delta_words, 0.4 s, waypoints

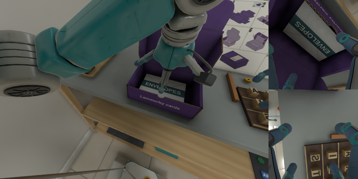R 343 204 150, -19 95 23, 91 9 40, 94, tips 0 -54 123, 54 0 123, 0 53 123, -54 0 123. L 94 198 234, 13 94 31, -37 33 -87, 95, tips 0 56 124, 93 0 112, 0 -52 123, -93 0 112. Base. Head 21 49. Camera 1126, 0 76 65, 100 0 0

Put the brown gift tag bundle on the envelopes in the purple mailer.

R right 0t500500500i500500500m500500500r500500500 L left 83 up 11 away 11 tipaway 1 close 22t500487500i504500496m500510500r496500496 B500500500 E501500
